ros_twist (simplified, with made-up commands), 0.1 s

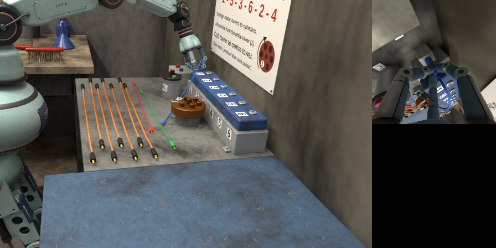R 715 193 106, 31 -38 -87, 51 -71 49, 5, tips 0 -8 143, 10 5 145, -12 4 145. Base. Camera 192 -1217 552, 30 86 -42, 95 -29 8

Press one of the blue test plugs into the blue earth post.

twist: {linear: {x: 0.000, y: 0.000, z: 0.000}, angular: {x: 0.00, y: 0.00, z: 0.00}}
gripper: {position: 0.007}
thumb: {thumb_x: 0.000, thumb_y: 0.000, thumb_z: 0.000}
index: {index_x: 0.000, index_y: 0.000, index_z: 0.000}
middle: {middle_x: 0.000, middle_y: 0.000, middle_z: 0.000}
cmd_vel: {linear: {x: 0.000, y: 0.000}, angular: {z: 0.00}}
